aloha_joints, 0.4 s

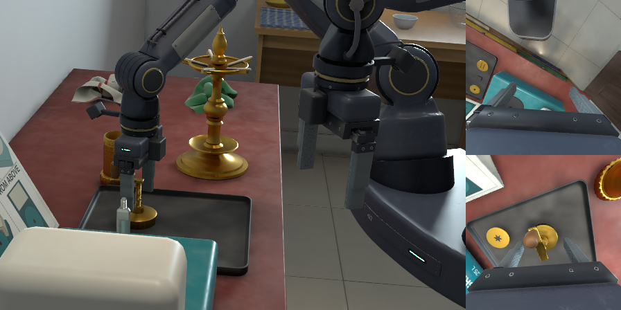R joints 25 46 18 88 -43 52 -125, 516 -310 58, 0 0 -100, -63 -77 0, 82. L joints -21 16 -4 100 -19 72 25, 417 156 281, 0 0 -100, 0 100 0, 110. Torso joints 516. Base. Camera 892 903 656, -39 -84 -37, -92 39 7
[-0.369, 0.278, -0.062, 1.742, -0.333, 1.248, 0.434, 1.00, 0.438, 0.795, 0.321, 1.538, -0.748, 0.906, -2.175, 0.75, 0.516, 0.000, 0.000, 0.000]

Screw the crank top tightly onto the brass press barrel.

[-0.369, 0.278, -0.062, 1.742, -0.333, 1.248, 0.434, 1.00, 0.434, 0.868, 0.282, 1.534, -0.793, 0.834, -2.143, 0.75, 0.516, 0.000, 0.000, 0.000]
